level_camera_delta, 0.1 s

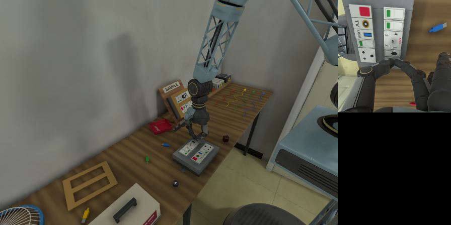R 130 553 654, 0 100 -1, -76 1 65, 0, tips 0 -11 175, 30 116 165, 0 7 178, -30 113 167. Camera 1431, -1 53 85, 100 2 0

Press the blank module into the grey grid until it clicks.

R499513501500500500500t500509497i500494504m500485494r500497502
